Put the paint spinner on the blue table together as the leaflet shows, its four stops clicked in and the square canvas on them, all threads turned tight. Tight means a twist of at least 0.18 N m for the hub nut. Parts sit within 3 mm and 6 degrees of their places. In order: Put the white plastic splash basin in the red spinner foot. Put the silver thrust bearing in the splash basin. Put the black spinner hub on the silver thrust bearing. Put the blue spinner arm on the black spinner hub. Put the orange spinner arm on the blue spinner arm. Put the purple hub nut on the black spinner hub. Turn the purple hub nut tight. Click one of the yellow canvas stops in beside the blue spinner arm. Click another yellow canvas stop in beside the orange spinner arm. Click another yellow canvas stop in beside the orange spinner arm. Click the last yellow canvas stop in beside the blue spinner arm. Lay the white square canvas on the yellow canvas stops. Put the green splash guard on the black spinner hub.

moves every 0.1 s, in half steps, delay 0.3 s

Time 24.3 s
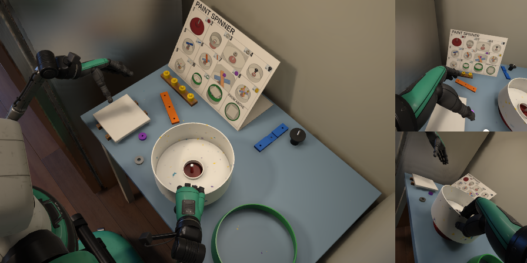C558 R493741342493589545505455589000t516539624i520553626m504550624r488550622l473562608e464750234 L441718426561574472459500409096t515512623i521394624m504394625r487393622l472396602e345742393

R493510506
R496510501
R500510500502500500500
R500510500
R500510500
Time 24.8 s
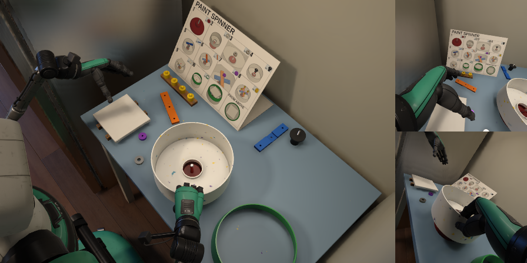C558 R491743343492589546506455589000t516539624i520553626m504550624r488550622l473562608e462751234 L441718426561574472459500409096t515512623i521394624m504394625r487393622l472396602e345742393

R498510498
R498512498
R500516500
R500516502
R501518506
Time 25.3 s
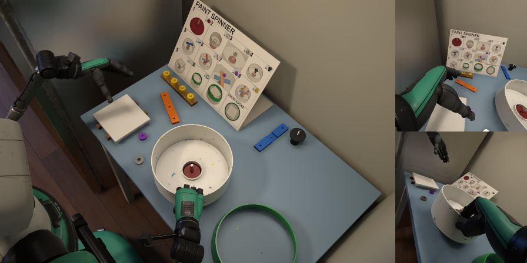C558 R491746343492589546507455589000t516539624i520552625m504550624r488550622l473562608e460751233 L441718426561574472459500409096t515512623i521394624m504394625r487393622l472396602e345742393

hold
Rt499532484i499483493m500496498r500497498
hold
hold
R502498510
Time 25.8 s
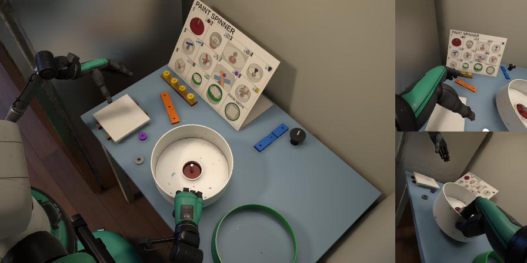C558 R491748342492588547506454588000t516539624i520551625m504549623r488549621l473562608e459751232 L441718425561574473459500409096t515512623i521394624m504394625r487393622l472396602e345742393

R502486510i496485492
R501474504
R498470500
R496474499
R498482498
